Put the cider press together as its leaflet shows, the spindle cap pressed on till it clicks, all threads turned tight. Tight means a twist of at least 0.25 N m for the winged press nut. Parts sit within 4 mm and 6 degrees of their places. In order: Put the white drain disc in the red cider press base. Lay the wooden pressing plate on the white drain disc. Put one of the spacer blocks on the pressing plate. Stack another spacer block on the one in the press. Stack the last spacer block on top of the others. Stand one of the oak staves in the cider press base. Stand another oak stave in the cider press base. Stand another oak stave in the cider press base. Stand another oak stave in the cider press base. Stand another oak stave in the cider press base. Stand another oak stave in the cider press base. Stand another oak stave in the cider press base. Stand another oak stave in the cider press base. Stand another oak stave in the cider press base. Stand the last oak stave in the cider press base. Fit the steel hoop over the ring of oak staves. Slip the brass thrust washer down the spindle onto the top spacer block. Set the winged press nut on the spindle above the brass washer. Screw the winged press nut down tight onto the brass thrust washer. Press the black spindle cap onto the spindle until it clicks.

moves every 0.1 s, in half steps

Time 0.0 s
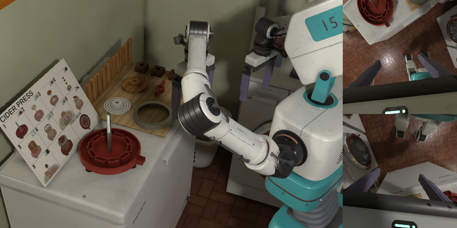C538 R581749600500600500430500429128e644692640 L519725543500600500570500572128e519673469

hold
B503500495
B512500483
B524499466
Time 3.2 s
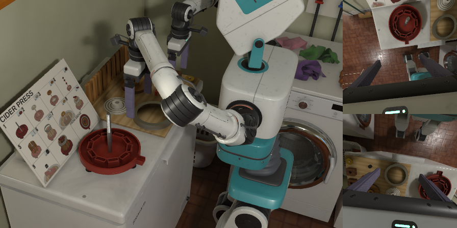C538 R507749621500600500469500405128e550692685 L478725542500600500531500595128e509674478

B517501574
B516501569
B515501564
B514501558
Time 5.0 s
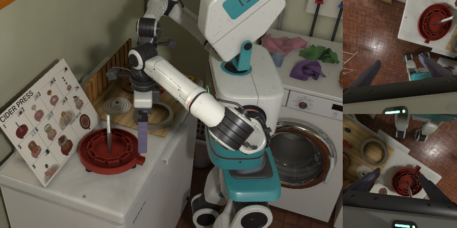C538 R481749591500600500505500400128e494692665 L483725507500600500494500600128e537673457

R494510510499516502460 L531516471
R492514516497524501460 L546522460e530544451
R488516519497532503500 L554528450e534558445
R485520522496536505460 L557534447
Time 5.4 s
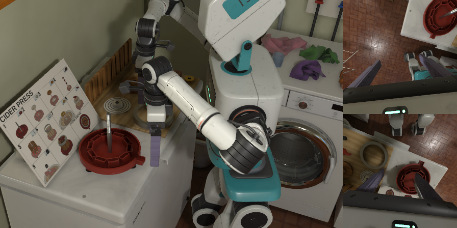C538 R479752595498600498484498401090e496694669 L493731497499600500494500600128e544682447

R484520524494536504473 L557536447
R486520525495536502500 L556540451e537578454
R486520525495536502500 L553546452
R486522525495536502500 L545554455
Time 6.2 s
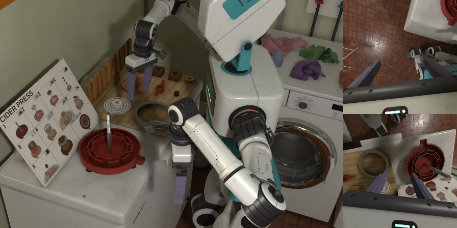C538 R473761606491599492434488425073e503699681 L510750482500600500494500600128e559712433

R484520524493536502500
R486520525493536502500
R486520525493536502500 L500500500
R486520525493536502500
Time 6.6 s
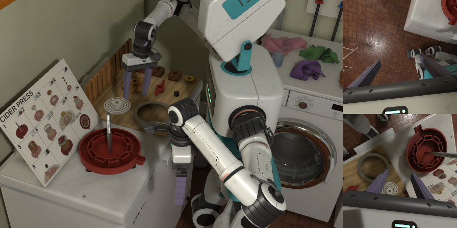C538 R469766611488599490417484447073e507702686 L510750482500600500494500600128e559712433

R484520524491536501500
R484520524491536501500
R486520525492536499500
R486520525492536499500
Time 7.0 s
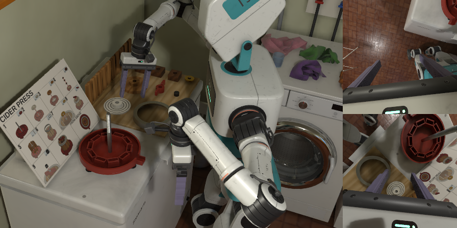C538 R466770616485598487406482473073e511706691 L510750482500600500494500600128e559712433

R486520525491536501500
R484520524489536500500
R484520524490534498500
R484520524490534498500e520508514
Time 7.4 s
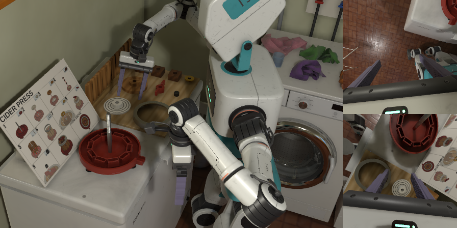C538 R463775622482597484402482500073e516710695 L510750482500600500494500600128e559712433

R487520523490536498500
R486518525489536500500
R486520525490536498500
R484520524488534498500
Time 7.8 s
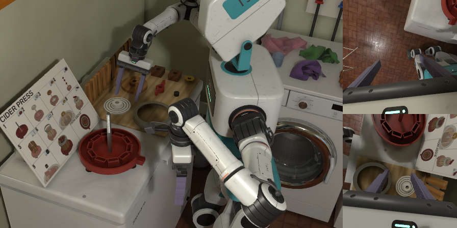C538 R460779627478596482405484528073e520713698 L510750482500600500494500600128e559712433

R484520524488534498500
R486520525488536498500
R486520525488536498500
R486520525488534498500
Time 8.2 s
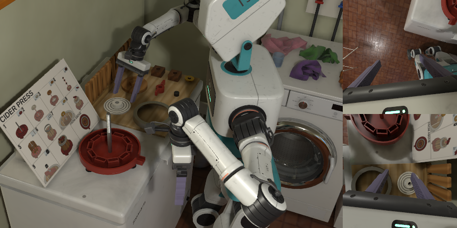C538 R457783632475595479416490553073e524716701 L510750482500600500494500600128e559712433

R485522526488534498500
R481526531486534497500
R477532538486532497500
R472538549490524498500
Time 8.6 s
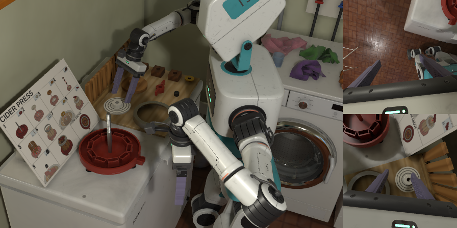C538 R452790640472593476431498573073e529719703 L510750482500600500494500600128e559712433

R469544557494516498500
R474538550498508499500
R482526536500504500500
R491512518
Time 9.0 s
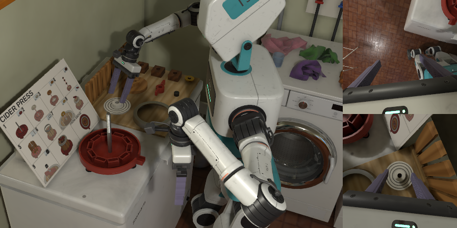C538 R447797649472593476436500577073e530722703 L510750482500600500494500600128e559712433

hold
hold
R503518499
R502536501
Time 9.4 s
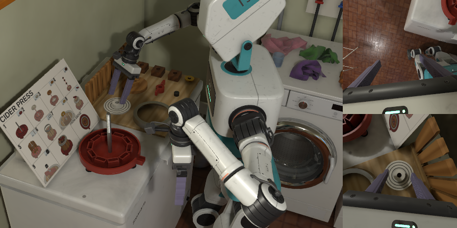C538 R447800649472593476436500577073e530722703 L510750482500600500494500600128e559712433

R502542501e495502496
R500536500e494498498
R500520500
hold
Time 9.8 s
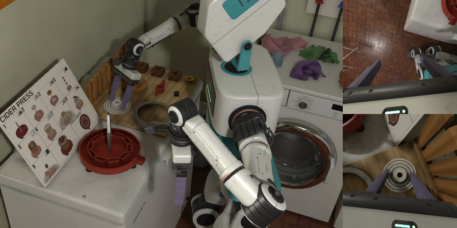C538 R447806649471593476436500577073e529722703 L510750482500600500494500600128e559712433

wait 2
R500498500500500500460
R500500500500500500460
R498500499500500500460
R500500500500500500460
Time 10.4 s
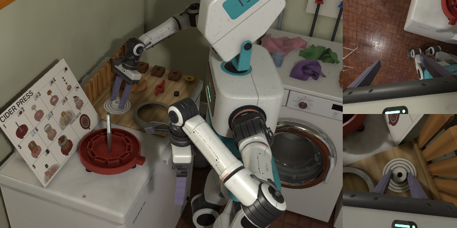C538 R447806649471593476436500577041e529722703 L510750482500600500494500600128e559712433

R500500500500500500460
hold
R500488500
R500468500
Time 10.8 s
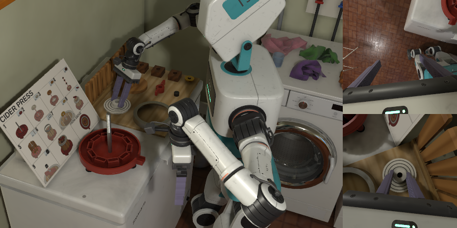C538 R447804649471593476436500577041e529722703 L510750482500600500494500600128e559712433

R500442494
R500420483
R499414463
R502420441
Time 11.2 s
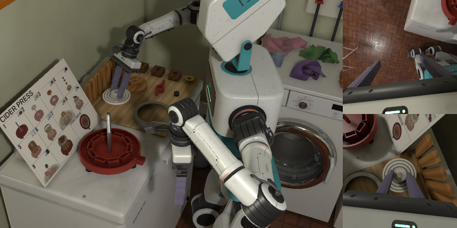C538 R448787644471593476436500577041e529720703 L510750482500600500494500600128e559712433

R501428425
R502434419e456466476
R500436416e454462474
R501436415e452462468
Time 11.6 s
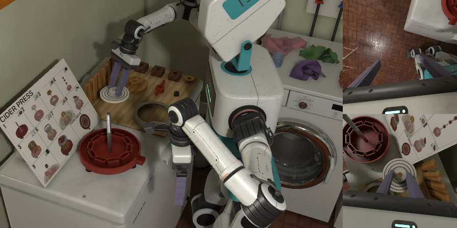C538 R448773626471593477436500577041e520713698 L510750482500600500494500600128e559712433

R501436415e451458461
R503436415
R500434416
R500436416
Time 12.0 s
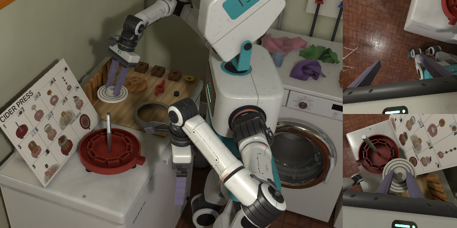C538 R448759608472593477436500577041e509704688 L510750482500600500494500600128e559712433

R501442415
R502450413
R502464413
R501478415e467468436
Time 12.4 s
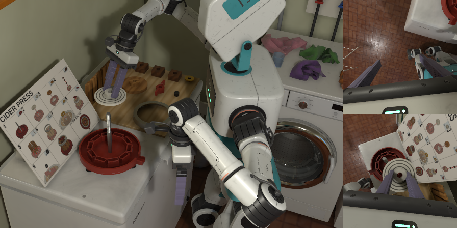C538 R449749589472593477436500577041e499695674 L510750482500600500494500600128e559712433

R500494416e471474437
R501504421
R500510434
R501508449
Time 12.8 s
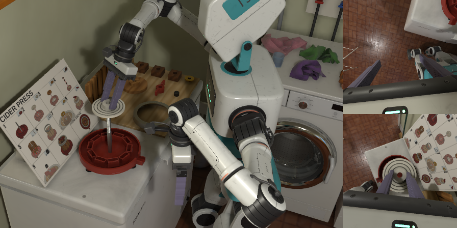C538 R449750573472593477436500577041e493691661 L510750482500600500494500600128e559712433

R502504468
R501500487
hold
hold
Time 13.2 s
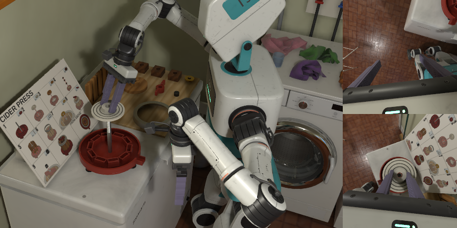C538 R449750570471593476436500577041e492691657 L510750482500600500494500600128e559712433

hold
hold
R500512500
R500522500
R500526500
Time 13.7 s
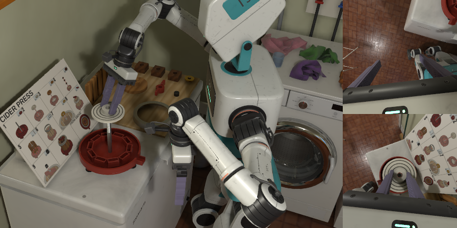C538 R449753570472593476436500577041e491692658 L510750482500600500494500600128e559712433

R500526500
R500538500
R499552502
R500560500
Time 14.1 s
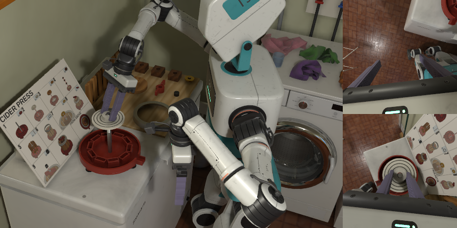C538 R449761570472593476436500577041e490696658 L510750482500600500494500600128e559712433

R500562500
R500564500e492520499
R500564500
R500562500
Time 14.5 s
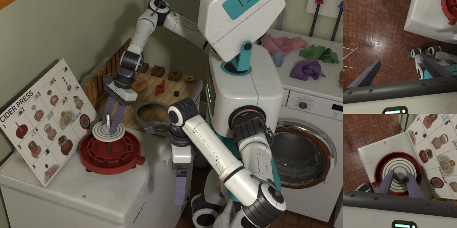C538 R449775570471593476436500577041e488701658 L510750482500600500494500600128e559712433

R500564500
R500564500
R502564501
R502560501
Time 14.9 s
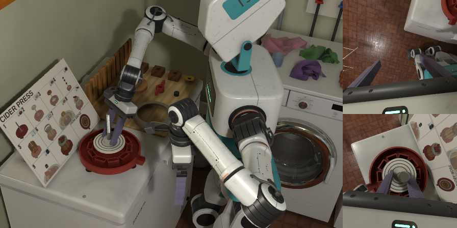C538 R449789570472593476436500577041e485708657 L510750482500600500494500600128e559712433

R500554500
R498538499
R500522500e497508497
R500508500e499498497
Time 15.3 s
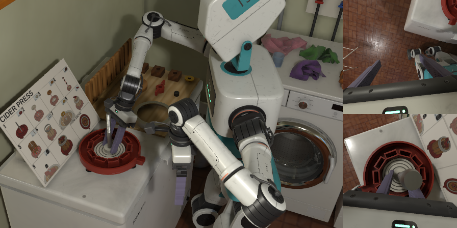C538 R449798570472593476436500577041e484712656 L510750482500600500494500600128e559712433

R500502500
hold
hold
R502500501500500500533
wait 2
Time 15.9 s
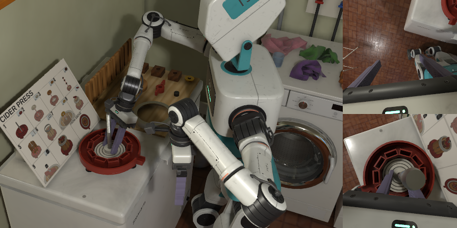C538 R449799570471593476436500577041e484712656 L510750482500600500494500600128e559712433

hold
hold
hold
R500490500
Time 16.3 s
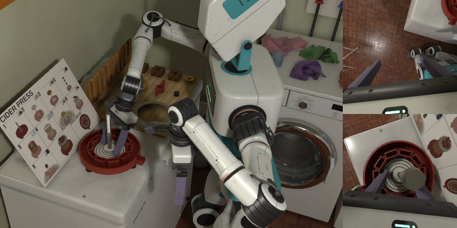C538 R449799570471593476436500577074e484712656 L510750482500600500494500600128e559712433

R501470503
R514456514
R537452532
R550460554
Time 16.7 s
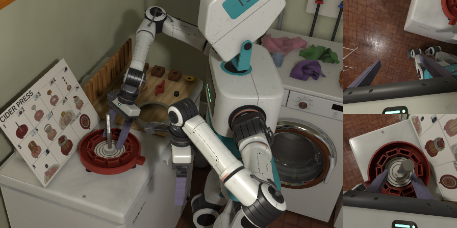C538 R453791574471593476436500577074e487708661 L510750482500600500494500600128e559712433

R548470575500504500500
R537484592501508498500e554486581
R520494602501512498500
R508500606501514498500
